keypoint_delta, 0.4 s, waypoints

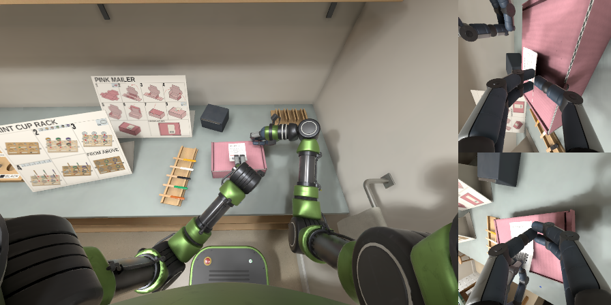R 111 676 485, -49 81 32, 86 50 4, 0, tips 0 -4 145, 12 4 146, -12 6 146. L 40 702 397, -5 50 87, 2 87 -50, 0, tips 0 6 144, 12 -7 146, -12 -7 146. Base. Head 0 58. Camera 800, 0 85 53, 100 0 0

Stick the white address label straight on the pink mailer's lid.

R429528496t500501499i500497499m500500500 L500500500t500494498i500505498m500506497 B500500500
